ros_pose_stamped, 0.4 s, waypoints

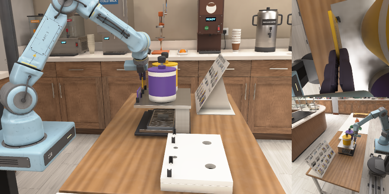R 490 326 219, 0 48 -88, 100 0 0, 4. Base. Camera 693 -954 477, -14 95 -26, 99 14 -3
pose: {position: {x: 0.4901, y: 0.3259, z: 0.2193}, orientation: {x: -0.686, y: -0.685, z: -0.172, w: 0.174}}
gripper: {position: 0.0037}
base: {forward: 0.0000, left: 0.0000, turn_left: 0.000}

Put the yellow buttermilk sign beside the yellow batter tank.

pose: {position: {x: 0.4899, y: 0.3274, z: 0.2151}, orientation: {x: -0.687, y: -0.685, z: -0.169, w: 0.171}}
gripper: {position: 0.0000}
base: {forward: 0.0000, left: 0.0002, turn_left: 0.000}
